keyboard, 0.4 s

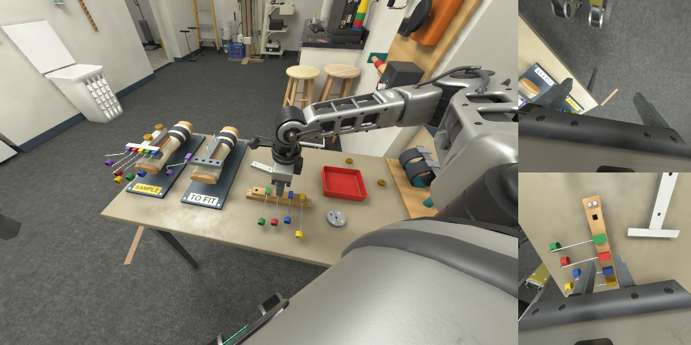R 64 403 319, 0 100 3, 21 -3 98, 34. L -346 189 58, 0 100 0, -86 0 -51, 110. Base. Head -31 47. Camera 1284, 0 73 68, 100 0 0

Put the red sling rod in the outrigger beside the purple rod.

R> d8 f4 s2
